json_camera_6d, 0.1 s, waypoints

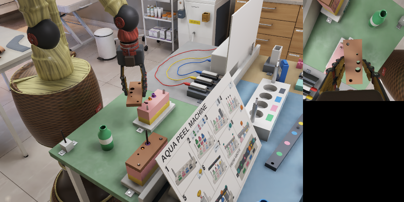R -64 -42 976, 6 80 60, -100 3 6, 55. Base. Camera 1569, -7 -80 -60
{"arm": {"position": [-0.064, -0.042, 0.976], "rotation": [-0.026, 0.599, -0.801, -0.998, 0.034, 0.058], "gripper": 0.055}, "base": [0.000, 0.000, 0.000]}

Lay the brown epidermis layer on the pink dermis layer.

{"arm": {"position": [-0.006, -0.048, 0.983], "rotation": [-0.494, 0.546, -0.676, -0.866, -0.246, 0.435], "gripper": 0.045}, "base": [0.001, -0.001, 0.000]}
